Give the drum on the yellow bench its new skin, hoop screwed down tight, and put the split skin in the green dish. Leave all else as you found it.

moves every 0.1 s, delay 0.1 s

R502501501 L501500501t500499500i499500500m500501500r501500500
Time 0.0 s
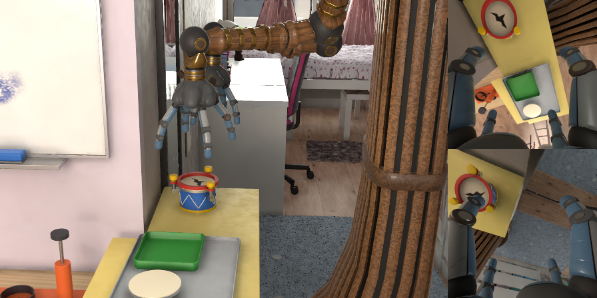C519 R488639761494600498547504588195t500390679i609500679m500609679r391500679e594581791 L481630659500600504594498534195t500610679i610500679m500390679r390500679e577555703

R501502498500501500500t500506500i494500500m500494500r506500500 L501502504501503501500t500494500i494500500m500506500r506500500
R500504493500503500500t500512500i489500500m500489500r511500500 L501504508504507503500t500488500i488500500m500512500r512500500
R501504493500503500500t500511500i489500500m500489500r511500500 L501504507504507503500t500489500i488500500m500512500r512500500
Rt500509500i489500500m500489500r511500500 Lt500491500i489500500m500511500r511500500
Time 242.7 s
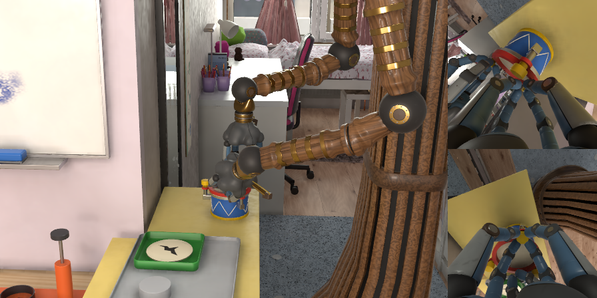C519 R516676713500600500522500402020t500481676i520500676m500520676r481500676e607590767 L502674684474556579517583447012t500516679i516500678m500484679r484500679e607589597

R501500501500552500500
R501501501500552500500e499505480
R501501501500552500500 Lt500505502
R501501501500551500500
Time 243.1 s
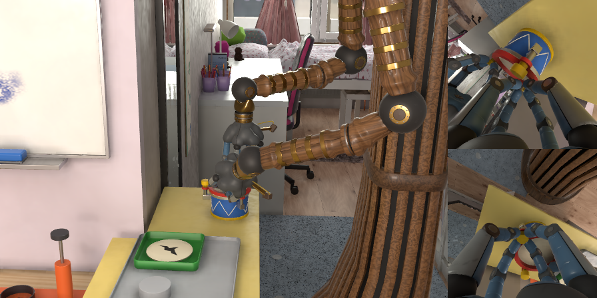C519 R516676713500600501445500416020t500481676i520500676m500520676r481500676e610591760 L502674684474556579517583447012t500516679i516500678m500484679r484500679e607589597

R500500501500551500500
R500500501500550500500
R501501501499550500500
R501501500499550500500e496503487
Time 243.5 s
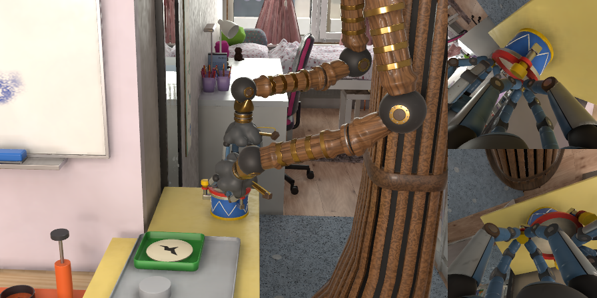C519 R516676713500600501402500479020t500480676i520500676m500520676r481500676e613592754 L502674684474556579517583447012t500516679i516500678m500484679r484500679e607589597

R501501500500549500500
R501501501500549500500
R500501501500550500500
R500501501500549500500i480502488r520499488
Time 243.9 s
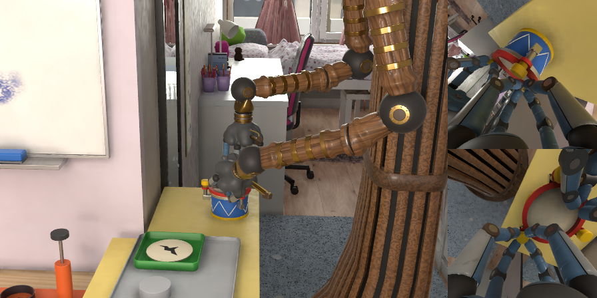C519 R516676713501600500415500552020t500480676i520500676m500520676r481500676e614592749 L502674684474556579517583447012t500516679i516500678m500484679r484500679e607589597

R501500501500549500500 Lt500504502
R501501501500550500500
R501501501500550501500e497501491
R501501501500549501500
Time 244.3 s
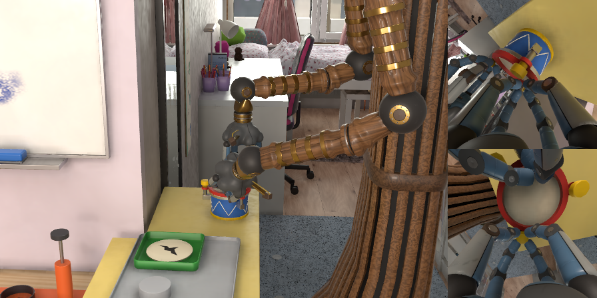C519 R516676713501600500474500597020t500480676i520500676m500520676r481500676e616592745 L502675684474556579517583447012t500516679i516500678m500484679r484500679e607589597

R502501501499549500500
R501501501499549500500
R501500500500549500500
R501500501500543500500t500509496i486501493m499487493r513499493
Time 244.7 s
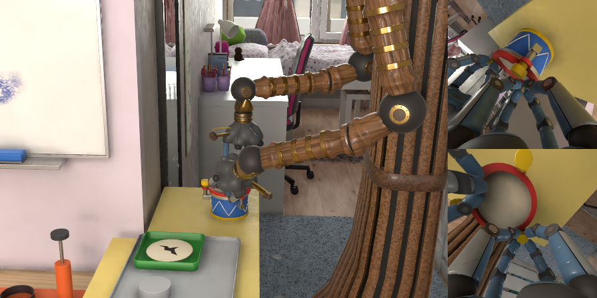C519 R516676713500600499547501588020t500480676i520500676m500520676r481500676e617592740 L502675684474556579517583447012t500516679i516500678m500484679r484500679e607589597

R501501501500523500500t500502499i497500499m500497499r503500499
R500501501500499500500t500499500i501500500m500501500r499500500
R501501501500474500500t500499500i501500500m500501500r499500500
R501501501500457500500t500498499i502500499m500501499r499500499e491502512
